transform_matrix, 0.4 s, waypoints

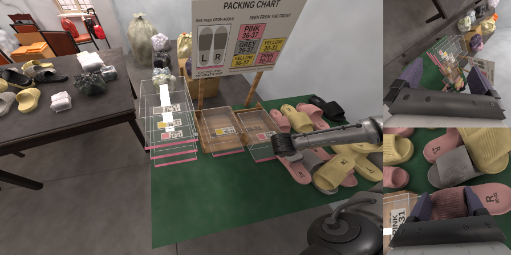R 178 -601 95, -31 -67 -68, -89 45 -3, 68. L 505 168 654, 55 -33 -76, 30 -77 56, 94. Base. Head -36 52. Camera 221 -44 659, 50 -36 -79, -59 -81 0
right matrix: -0.325 -0.894 -0.309 0.178 -0.595 0.448 -0.668 -0.601 0.735 -0.033 -0.677 0.095; gripper: 0.068
left matrix: 0.775 0.305 0.554 0.505 0.542 -0.771 -0.333 0.168 0.326 0.559 -0.763 0.654; gripper: 0.094
base: 0.000 0.000 0.000
head: -0.628 0.906

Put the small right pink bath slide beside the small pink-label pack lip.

right matrix: -0.316 -0.898 -0.307 0.201 -0.592 0.439 -0.675 -0.612 0.741 -0.032 -0.671 0.058; gripper: 0.059
left matrix: 0.775 0.305 0.554 0.505 0.542 -0.772 -0.333 0.168 0.326 0.559 -0.763 0.654
head: -0.628 0.909
